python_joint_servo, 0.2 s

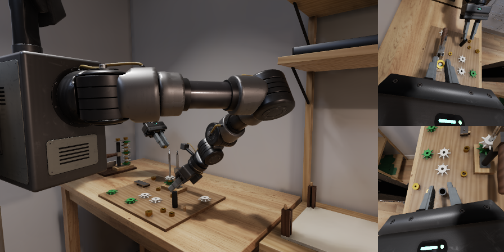R joints 93 46 -124 112 -21 14 -120, 454 -147 95, -6 70 -71, 100 8 0, 31. L joints 97 20 -106 72 -40 39 -120, 616 26 213, -12 -70 -71, -99 17 0, 19. Torso joints 801. Base. Camera -258 -667 418, 84 53 -11, 53 -84 -2
right.servo_j([1.626, 0.799, -2.163, 1.959, -0.372, 0.247, -2.090])
right.gripper.move(0.031)
left.servo_j([1.688, 0.344, -1.854, 1.262, -0.699, 0.688, -2.093])
left.gripper.move(0.019)
torso.move(0.801)
base.move(0.000, 0.000, 0.000)

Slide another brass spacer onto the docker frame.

right.servo_j([1.627, 0.798, -2.163, 1.958, -0.372, 0.248, -2.089])
left.servo_j([1.710, 0.309, -1.825, 1.274, -0.712, 0.672, -2.043])
left.gripper.move(0.012)
